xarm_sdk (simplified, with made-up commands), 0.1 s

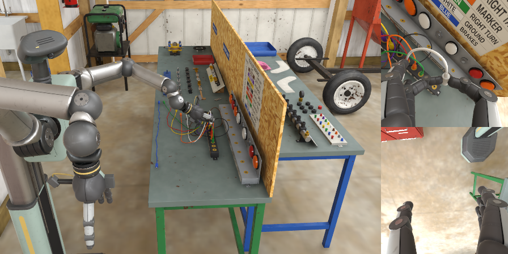R 340 -591 435, 0 0 -100, 0 100 0, 126, tips 0 -75 145, 23 74 147, 0 74 147, -23 74 147. L 741 336 195, 78 20 -60, 51 -76 41, 8, tips 0 15 129, 23 -77 145, 0 -10 131, -23 -76 146. Base. Camera 537 -1236 1057, 5 87 -49, 100 -6 0
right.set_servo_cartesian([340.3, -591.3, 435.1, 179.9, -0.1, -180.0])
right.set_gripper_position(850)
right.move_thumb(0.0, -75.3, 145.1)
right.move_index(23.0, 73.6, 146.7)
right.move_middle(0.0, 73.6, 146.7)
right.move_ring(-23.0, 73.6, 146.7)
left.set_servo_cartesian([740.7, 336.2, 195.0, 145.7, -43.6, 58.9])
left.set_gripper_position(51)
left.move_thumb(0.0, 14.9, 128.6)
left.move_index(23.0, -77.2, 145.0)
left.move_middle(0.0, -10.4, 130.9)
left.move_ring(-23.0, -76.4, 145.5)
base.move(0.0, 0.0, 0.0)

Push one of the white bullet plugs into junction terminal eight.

right.set_servo_cartesian([340.4, -591.5, 435.0, 179.9, -0.1, -180.0])
left.set_servo_cartesian([755.9, 346.9, 173.1, 152.9, -50.8, 55.5])
left.set_gripper_position(0)
left.move_thumb(0.0, -5.1, 113.6)
left.move_index(23.0, -77.3, 144.9)
left.move_middle(0.0, 20.6, 102.9)
left.move_ring(-23.0, -76.9, 145.5)
base.move(-0.1, 0.0, 0.0)
